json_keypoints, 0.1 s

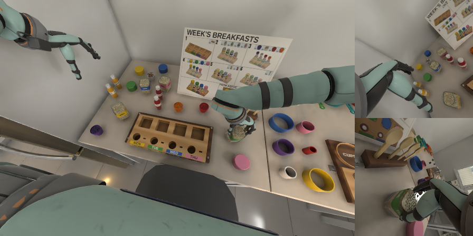R 375 -170 864, -25 -8 -97, 30 -95 0, 50, tips 13 4 104, 18 68 105, 4 67 106. L 398 376 1086, 0 0 -100, -100 0 0, 81, tips 13 10 103, 18 -89 104, 3 -89 105. Base. Head 13 52. Camera 143 18 1324, 47 14 -87, 22 -97 -3
{"right": {"points": [404.9, -160.4, 979.8, 364.7, -136.3, 863.8, 386.0, -203.5, 863.9], "thumb": [12.5, 4.5, 104.5], "index": [17.7, 67.6, 105.4], "middle": [3.5, 67.4, 105.9]}, "left": {"points": [397.8, 376.5, 1205.9, 347.2, 376.4, 1086.0, 447.8, 376.3, 1085.8], "thumb": [12.7, 10.3, 103.3], "index": [17.8, -89.0, 104.3], "middle": [3.4, -89.5, 105.3]}, "base": [0.0, 0.0, 0.000], "head": [0.227, 0.911]}

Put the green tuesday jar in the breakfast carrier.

{"right": {"points": [404.8, -160.0, 979.8, 367.0, -143.7, 863.8, 383.4, -195.2, 863.9], "thumb": [14.0, 33.9, 100.0], "index": [17.2, 53.4, 103.4], "middle": [3.5, 63.4, 104.3]}, "left": {"points": [397.5, 376.6, 1205.8, 347.1, 376.6, 1085.9, 447.7, 376.5, 1085.8]}}
